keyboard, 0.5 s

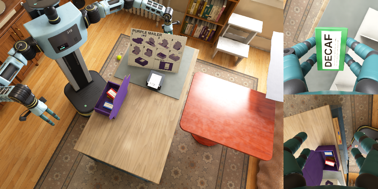R -446 970 316, 21 97 -15, -80 26 54, 86, tips 19 -51 131, 19 51 131, -19 51 131, -19 -51 131. L 278 1185 1109, 17 99 -1, 16 -4 -99, 48, tips 19 33 130, 19 -32 131, -19 -32 131, -19 32 131. Base. Camera 2094, 4 90 43, 100 -5 0

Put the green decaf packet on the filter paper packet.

L> a24 r130 s18 k11 e4 j1 x15
